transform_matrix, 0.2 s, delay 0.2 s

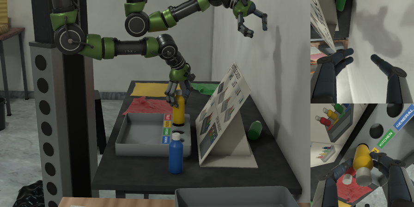R 370 115 142, 0 0 -100, -34 -94 0, 36, tips 0 -27 145, 12 25 146, -12 28 147. L 583 345 407, 66 -38 -64, 69 64 33, 41, tips 0 29 146, 12 -28 146, -12 -29 146. Base. Camera 1103 -1259 654, -50 81 -32, 85 52 0
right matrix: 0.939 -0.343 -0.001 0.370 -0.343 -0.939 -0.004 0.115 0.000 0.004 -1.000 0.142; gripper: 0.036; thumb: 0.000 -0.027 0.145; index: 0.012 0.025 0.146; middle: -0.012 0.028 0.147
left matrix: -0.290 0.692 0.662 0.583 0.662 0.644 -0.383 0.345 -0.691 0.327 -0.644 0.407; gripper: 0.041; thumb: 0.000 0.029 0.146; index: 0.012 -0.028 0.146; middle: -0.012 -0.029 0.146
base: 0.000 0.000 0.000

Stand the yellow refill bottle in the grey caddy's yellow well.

right matrix: 0.939 -0.343 -0.002 0.370 -0.343 -0.939 -0.003 0.116 -0.001 0.003 -1.000 0.103; gripper: 0.021; thumb: 0.000 -0.013 0.141; index: 0.012 0.014 0.143; middle: -0.012 0.015 0.143
left matrix: -0.290 0.691 0.662 0.583 0.663 0.644 -0.383 0.345 -0.691 0.328 -0.645 0.407; thumb: 0.000 0.030 0.146; index: 0.012 -0.029 0.146
